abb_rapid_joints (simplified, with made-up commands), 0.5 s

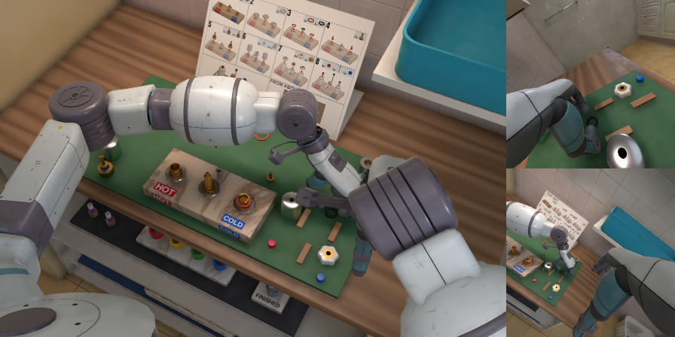R joints 145 47 -70 119 90 -88 48, 627 -79 364, 0 0 -100, 90 44 0, 119, tips 21 -14 152, 30 130 154, 6 130 155. L joints 114 46 -78 94 101 -61 -24, 782 108 18, -8 -4 -100, -37 93 0, 15, tips 25 -33 133, 26 -83 134, 8 -54 90. Torso joints 275. Base. Camera 237 -276 1043, 38 46 -80, 76 -65 -1
T_ROB_R: MoveAbsJ [144.6,47.2,-69.7,118.6,90.1,-88.0,48.1], v10, fine, tool0;
T_ROB_R: g_MoveTo 119.0;
T_ROB_R: Set_thumb [21.3,-13.6,151.9];
T_ROB_R: Set_index [29.9,129.6,153.6];
T_ROB_R: Set_middle [5.8,130.3,154.5];
T_ROB_L: MoveAbsJ [114.3,46.0,-78.3,94.4,100.8,-60.7,-23.5], v10, fine, tool0;
T_ROB_L: g_MoveTo 15.0;
T_ROB_L: Set_thumb [24.6,-33.2,132.6];
T_ROB_L: Set_index [25.7,-83.3,134.4];
T_ROB_L: Set_middle [8.4,-53.9,90.2];
Set_torso [275.4];
Set_base [0.0,0.0,0.0];

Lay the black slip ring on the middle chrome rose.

T_ROB_R: MoveAbsJ [144.6,47.2,-69.7,118.6,90.1,-88.0,48.0], v10, fine, tool0;
T_ROB_L: MoveAbsJ [113.1,45.9,-78.3,94.1,100.2,-59.9,-24.1], v30, fine, tool0;
T_ROB_L: g_MoveTo 17.9;
T_ROB_L: Set_thumb [24.3,-31.4,133.0];
T_ROB_L: Set_index [25.3,-84.2,134.8];
T_ROB_L: Set_middle [8.2,-54.3,92.7];
Set_base [-0.1,0.1,0.0];
